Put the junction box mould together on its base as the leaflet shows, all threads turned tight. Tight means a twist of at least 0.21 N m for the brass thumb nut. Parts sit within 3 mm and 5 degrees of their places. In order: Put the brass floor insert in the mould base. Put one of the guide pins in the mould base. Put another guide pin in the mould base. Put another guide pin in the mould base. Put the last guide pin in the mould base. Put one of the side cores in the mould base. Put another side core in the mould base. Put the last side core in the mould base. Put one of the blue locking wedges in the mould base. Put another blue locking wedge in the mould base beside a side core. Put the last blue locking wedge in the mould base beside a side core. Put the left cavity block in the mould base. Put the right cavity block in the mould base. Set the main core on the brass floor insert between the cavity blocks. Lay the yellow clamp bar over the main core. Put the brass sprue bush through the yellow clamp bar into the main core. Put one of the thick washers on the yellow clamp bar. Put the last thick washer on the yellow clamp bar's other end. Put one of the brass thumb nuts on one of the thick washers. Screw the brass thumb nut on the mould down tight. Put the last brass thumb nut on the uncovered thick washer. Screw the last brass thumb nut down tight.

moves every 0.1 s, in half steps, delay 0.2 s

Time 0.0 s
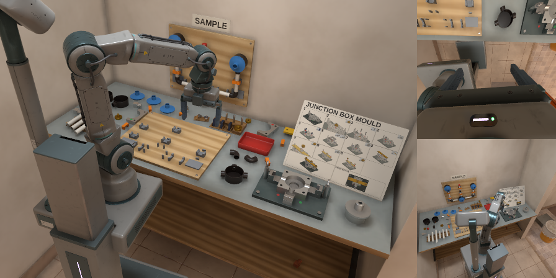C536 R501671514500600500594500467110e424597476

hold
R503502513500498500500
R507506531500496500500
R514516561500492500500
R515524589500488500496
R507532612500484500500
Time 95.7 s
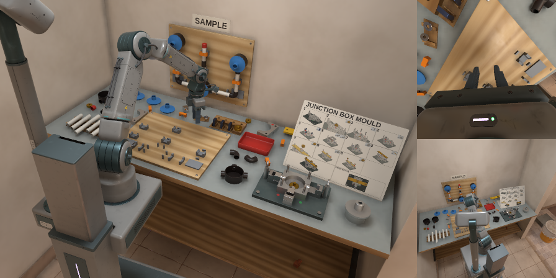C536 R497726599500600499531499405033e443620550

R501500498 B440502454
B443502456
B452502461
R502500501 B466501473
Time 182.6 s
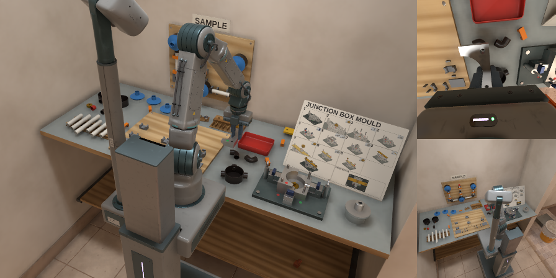C536 R545721559503600499590497457018e498600517

R610492426501500503500
R610492426
R609492428
R609492428500500500500
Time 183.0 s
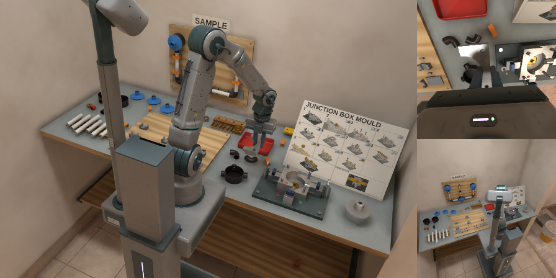C536 R567720543501600499590498457018e508602517

R607492427e558522510
R607492427
R607494427500500500500
R605500428502500501500
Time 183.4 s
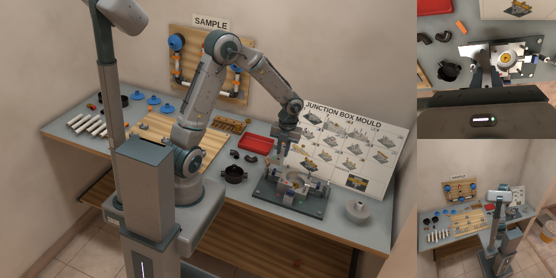C536 R589718529501600500590499457018e520606518

R590522439
R570544453
R541552474
R517544489
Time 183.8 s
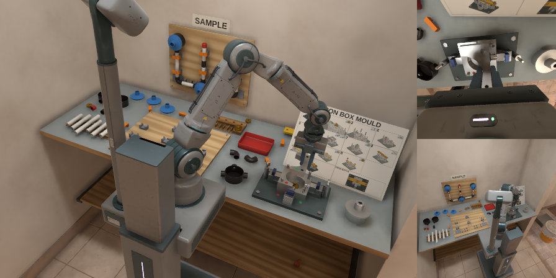C536 R606721517500600501590500457018e531611517

R501526498
hold
hold
hold
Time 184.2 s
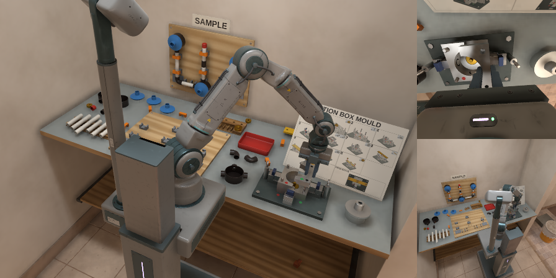C536 R609729514501600500590499457018e540617518

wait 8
R503498504498500499500
R503500504496500498500
R503504504
R500506500
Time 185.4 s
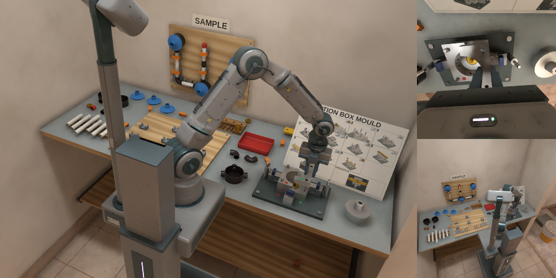C536 R609729515501600500590499457018e539617518

R501508498
R499510497
R498512499
R500512500
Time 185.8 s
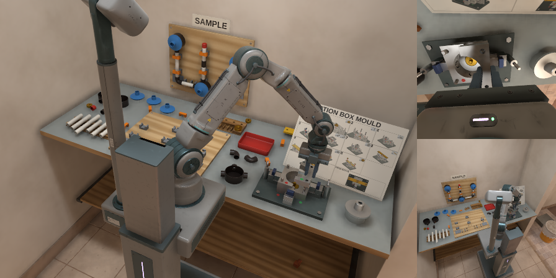C536 R610730515502600499590498457018e540618519

R500510500
R503510499
R500510500
R500510500
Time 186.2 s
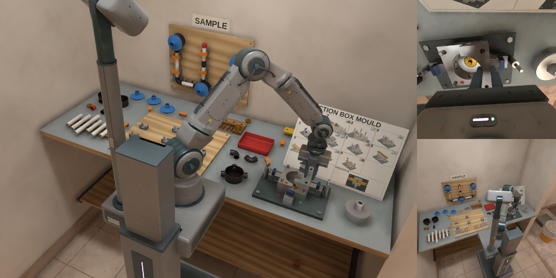C536 R610733515502600499590498457018e542619519

R497510501
R497510501
R497510501
R499508502
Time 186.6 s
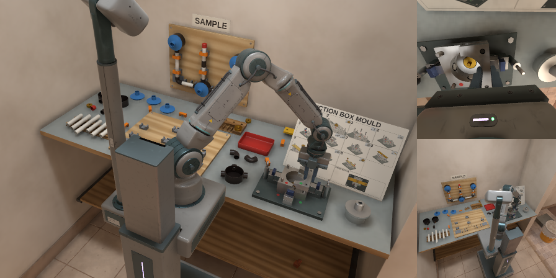C536 R610735515502600499590498457018e542620519

R500506500
R503502499
R503502499
R501504498
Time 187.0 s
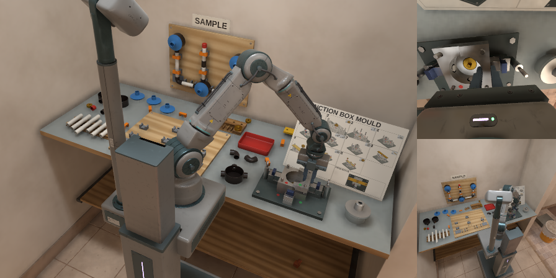C536 R610737515502600499590498457018e543621520

R498506499
R498508499
R498510499
R498508499
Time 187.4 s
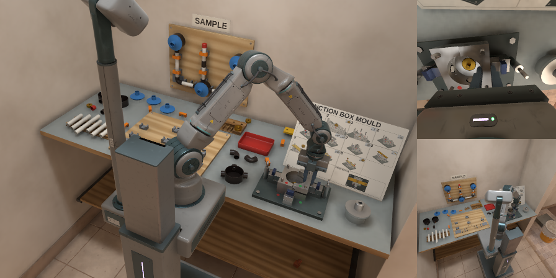C536 R610738515502600499590498457018e544621520

hold
hold
hold
R500502500500500500510
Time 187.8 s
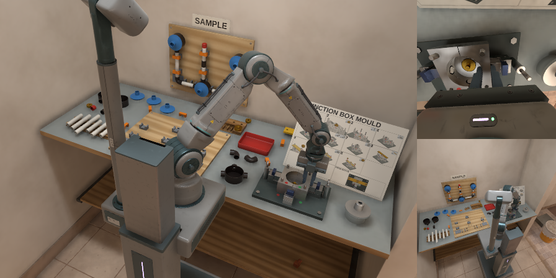C536 R610740515502600499590498457018e545621520

R500502500500500500508
R500502500
hold
R500496500
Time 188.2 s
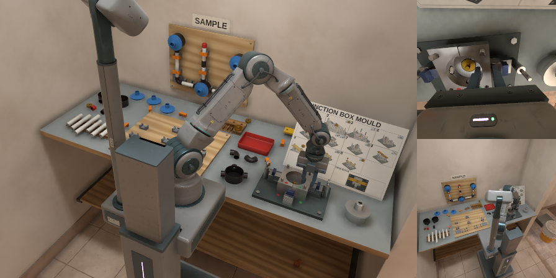C536 R610740515502600499590498457026e545622520

R500478500
R503456499e478482500
R506428497e469472495
R517416489500500500505e472474488
R548428468
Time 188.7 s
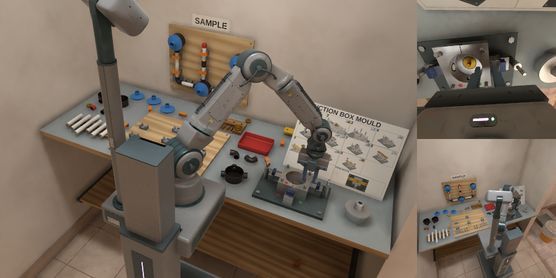C536 R610732514502600499590498457026e541619519

R579456444502500501506
R601486431
R608504425501500503505
R609510424
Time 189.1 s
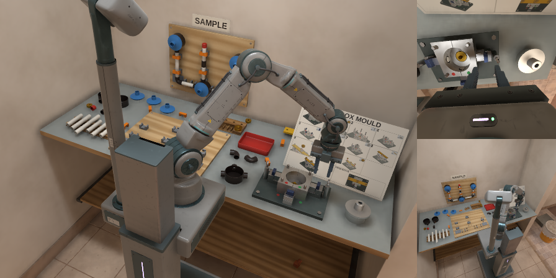C536 R623722505502600500590498457037e546621514

R609512424500500500505
R602518429
R588524439500498500500
R559530461
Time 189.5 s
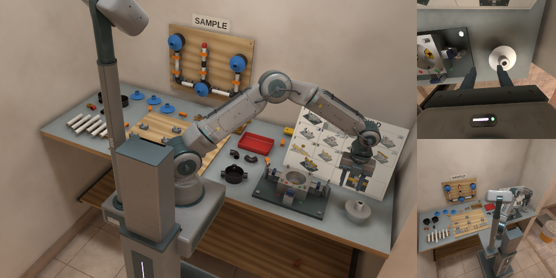C536 R645724489500600500590500457047e563636505

R533530479
R513518493501500498500
R504506497
hold
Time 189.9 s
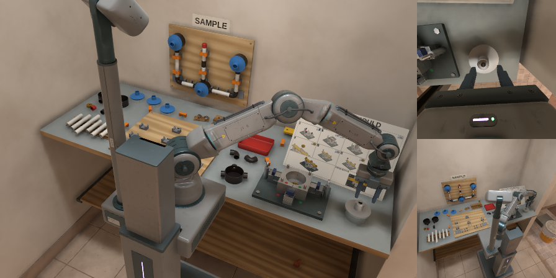C536 R653729483500600500591500458047e571646500

hold
hold
hold
R493512505e498500512
R487526511
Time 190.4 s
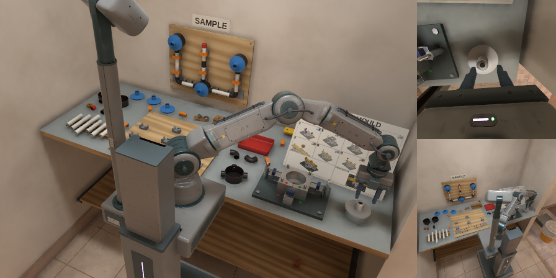C536 R653729483500600500591500458047e571646500

R487540511
R492546507
R495546502
R499538502
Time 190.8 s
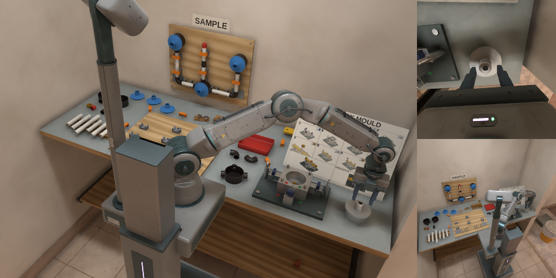C536 R651735485500600500591500458047e571647502

R500522500
hold
hold
R497498501500500500473
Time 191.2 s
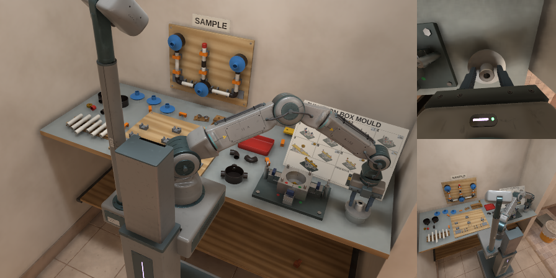C536 R651742485500600500591500458047e572649502

hold
hold
hold
hold
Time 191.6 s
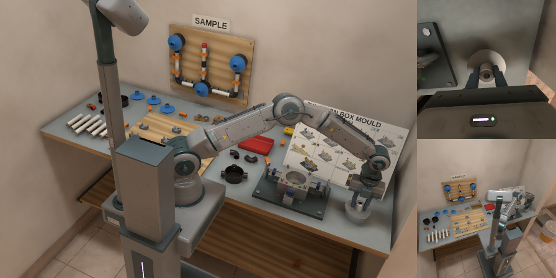C536 R651742485500600500591500458032e572649502

hold
R500482500
R500462500
R500432500
R496410503
R486396511501496498500
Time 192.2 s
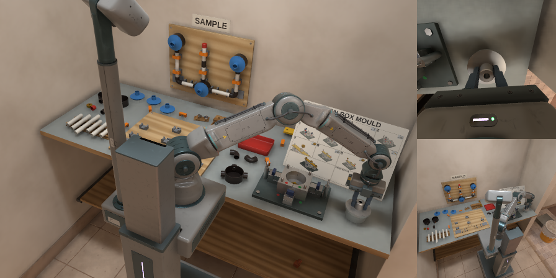C536 R651738485500600500591500458032e570646502

R469398520500490500500
R446408535500484500500
R426422547500480500500e428418530
R409444559500476500500
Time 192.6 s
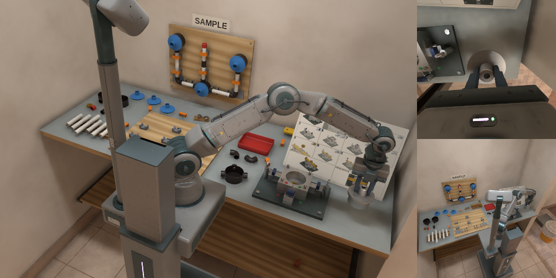C536 R647719488500600500592500461032e562634504

R400464563500472500500
R395486567500470500500
R394500567500470500500
R394510567501470503500
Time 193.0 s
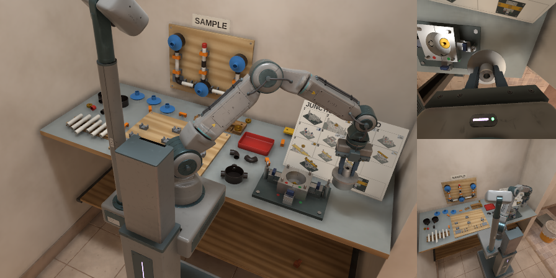C536 R629710500501600500598499478032e545618509

R396514566501472503500
R406520560500474500500
R420526551500478500500
R446528535500484500500
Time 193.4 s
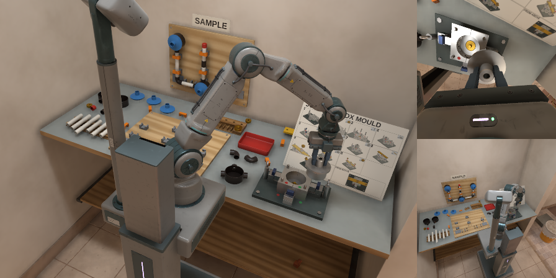C536 R608712513500600500600500498032e531609511

R470528518
R490516506
hold
R500496500
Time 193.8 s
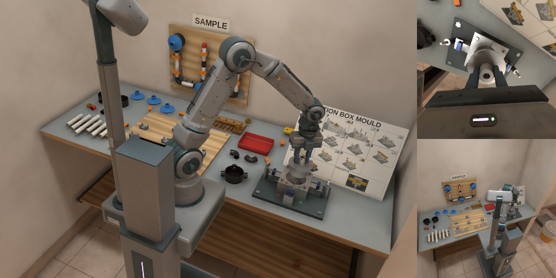C536 R599718520501600500600499508032e528608512

hold
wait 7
R501500498
R501502498
R500504500
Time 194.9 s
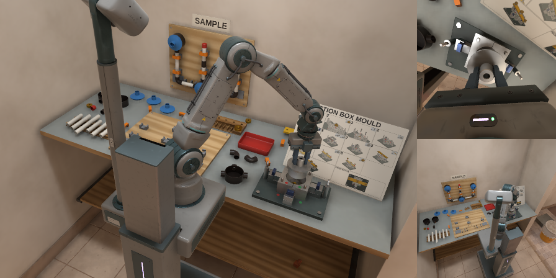C536 R599719520501600500600499507032e528608512

R498504499
R498506499500498500500
R500506500
R500508500
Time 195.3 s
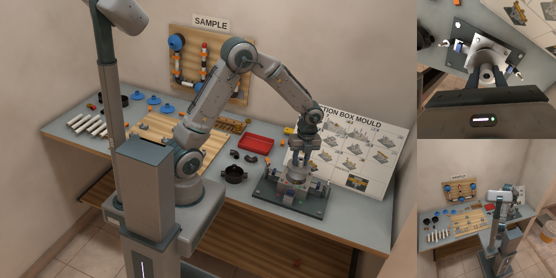C536 R599721520501600500600499507032e529609512

R500508500
R498508499
R498508499
R498510499
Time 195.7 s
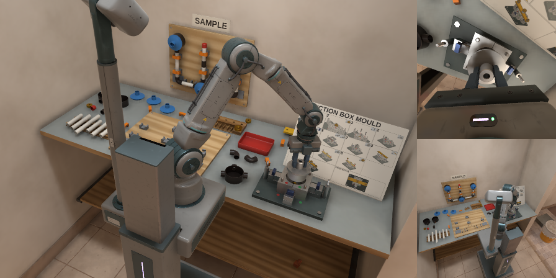C536 R599723520501600500600499508032e531610513

R500510500
R500508500
R500508500
R498508499
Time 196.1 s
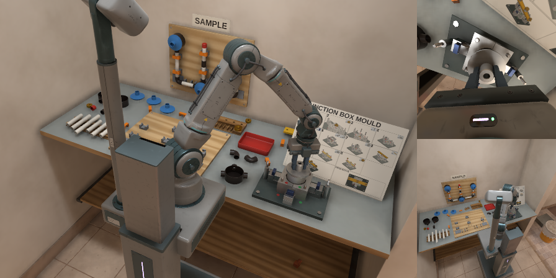C536 R599726520501600500600499508032e532610513

R498508499
R498508499
R500508500
R500508500
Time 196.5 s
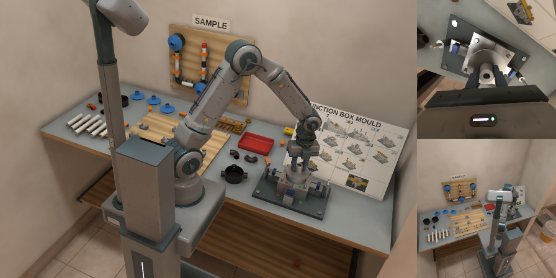C536 R599728520501600500600499508032e533611514

R500508500
R498508499
R500508500e506506510
R500508500e506508510
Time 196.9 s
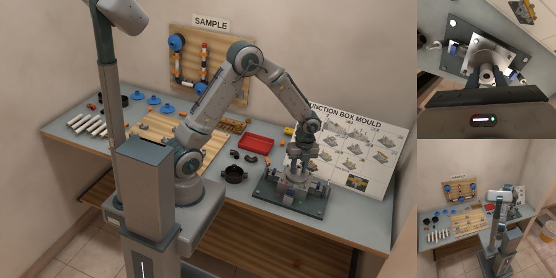C536 R599731520501600500600499508032e535612514

R500508500
R498508499
R498508499
R499508502
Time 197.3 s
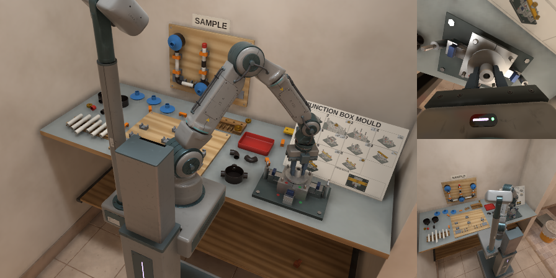C536 R599733520501600500600499508032e536613516

R500506500
R500502500
hold
R500500500500500500500
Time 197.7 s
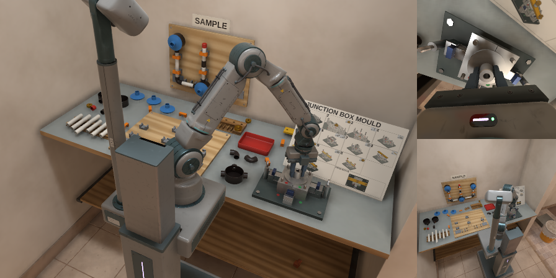C536 R599735520500600500600500508032e537614516

hold
hold
R500496500
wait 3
R500500500500500500510
R500500500500500500505
hold
R500488500
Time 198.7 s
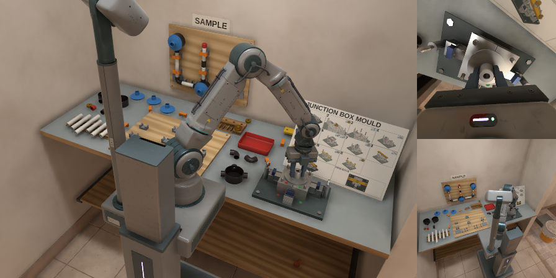C536 R599735520500600500600500508042e537614516

R499474502
R493458521495488497500
R487448552489470494500
R480448582482450491500
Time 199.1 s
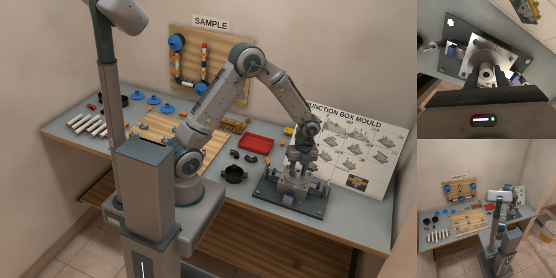C536 R599732520500600500600500508037e534612516

R477454601477440488500
R476460611477434484500
R478460617479432480500
R481462619482434477500
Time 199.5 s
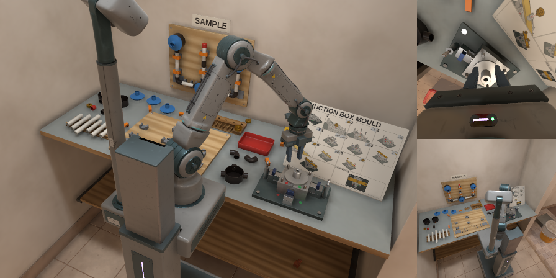C536 R595722537509599489591496542037e523609523

R489466621484438478500
R500474626489444478500
R511482627492450480500
R525494626495460484500
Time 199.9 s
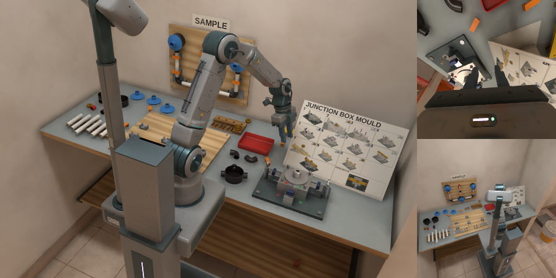C536 R592714561530594485562493578037e515610531

R539506621497472487500e515548566
R551520614499484493500
R561528608500492496503
R571536598
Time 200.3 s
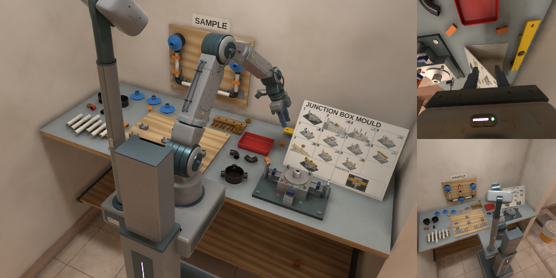C536 R598714586543590491540490591037e518619543

R579544591500502500509
R585554575502504501500
R589564559502504501510
R587570532
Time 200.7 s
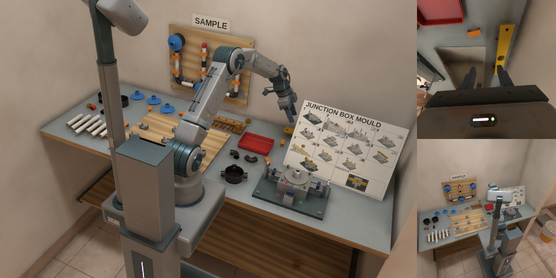C536 R613721605543590491539491592048e531639555

R580574510
R563564496
R542548493501502498500
R521526495
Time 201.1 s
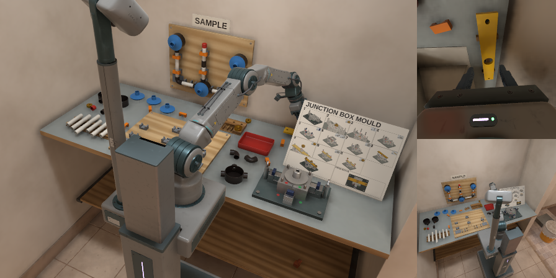C536 R629735611543590490540491591058e544660559

hold
hold
hold
hold
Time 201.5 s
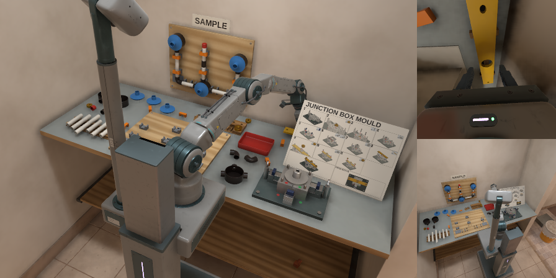C536 R633740610543590490540490591058e546663559

R505512498
R513524497
R520540497
R522544496
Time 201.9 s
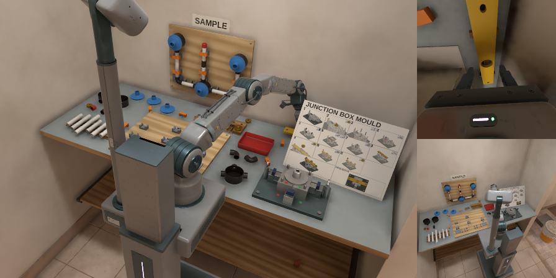C536 R634742610543590490540490591058e547665559

R521542495
R515530497
R507516499
hold
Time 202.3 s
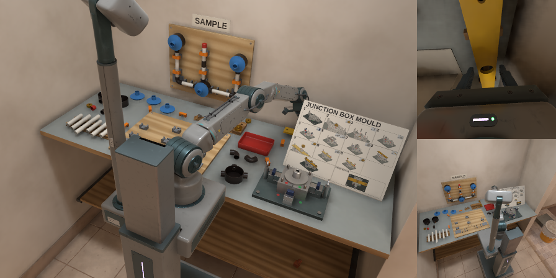C536 R638750609543590490541491591058e550674558

hold
R500500500500502500476
R500500500
hold
hold
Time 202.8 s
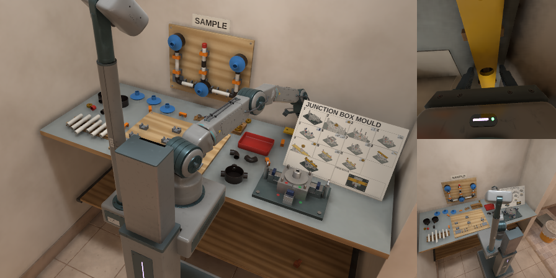C536 R639750609543590490541490591044e550675558

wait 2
R491484500
R482462504
R470426509503498499500
R460394511
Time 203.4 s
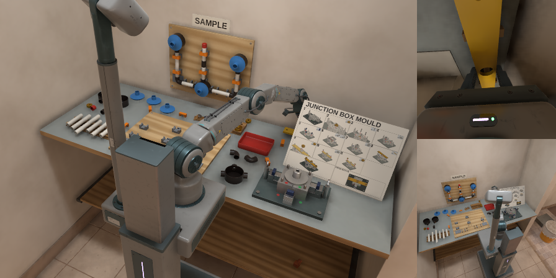C536 R638750609543590489541491591044e550674558

R453372512501498498500
R449366512500498500500
R450366515500496500500
R453366512
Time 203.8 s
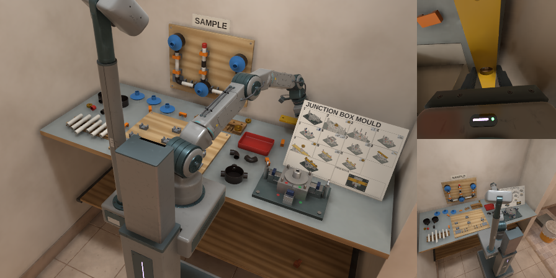C536 R628727612543590491540490591044e542654557

R460366508501498498500e459436488
R466364500501498498500
R479362489
R491366473501498498500
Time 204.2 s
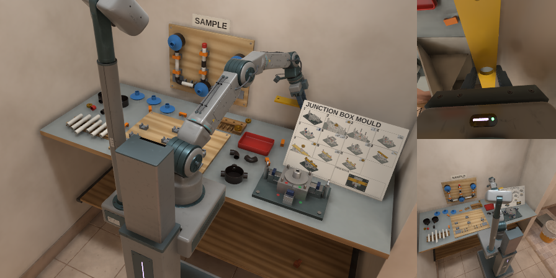C536 R620702613543590492538490592044e534641555

R495392439
R491424403498500499500
R481458375496502500500
R476478368495502502500
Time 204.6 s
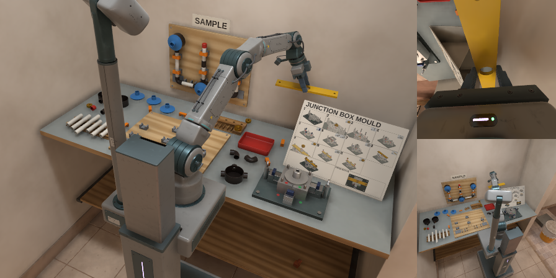C536 R618682606544590493537489592044e532632549

R471498368496504503500
R471504368496504503500
R470510365495504502500
R471512368495504502500
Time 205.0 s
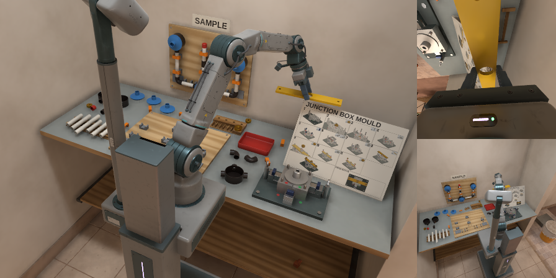C536 R613680576542590490539492592044e520611529

R470512370495504502500
R470512370
R469512369495504502500
R468516371495504502500
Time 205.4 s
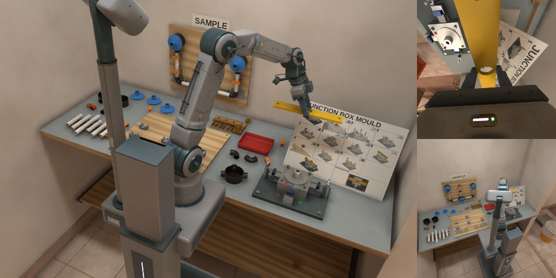C536 R607684550541590486540496591044e512602515

R470524379495504502500
R475540392
R481562423497502501500
R488582453497502501500
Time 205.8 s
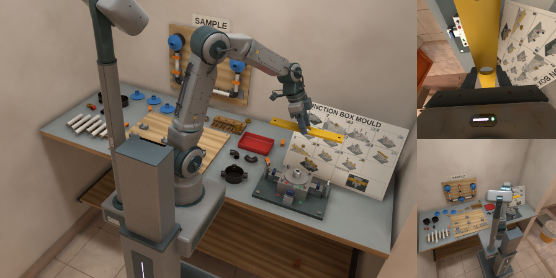C536 R601689528540590483542498591044e507599506

R493592483
R497594494
R498590499e540526557
R497586501e541532560
